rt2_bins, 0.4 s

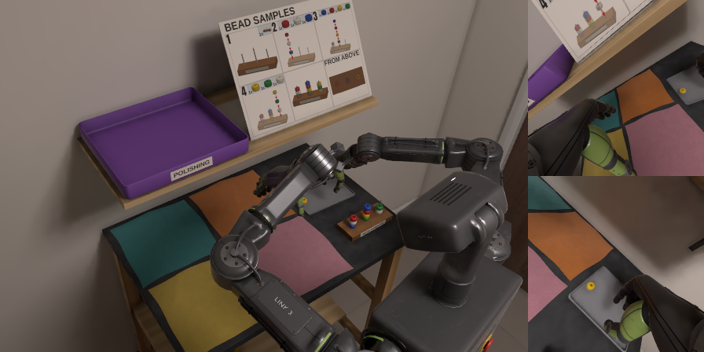R 541 -343 79, -1 1 -100, 100 -4 -1, 19, tips 15 23 124, 15 71 125, 6 44 74, -10 40 66, -22 39 60. L 488 -62 233, 0 0 -100, -100 0 0, 96, tips 15 12 123, 21 -106 124, 4 -106 125, -13 -107 122, -28 -104 102. Base. Camera -127 656 1119, 53 -55 -65, -71 -70 2

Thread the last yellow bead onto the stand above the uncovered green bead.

0 159 160 110 128 128 117 204 128 128 128 128 128 128 128 128 128 128 128 128 128 128 128 128 128 128 128 128 128 0 128 128 128 128 128 128 128 128 128 128 128 128 128 128 128 128 128 128
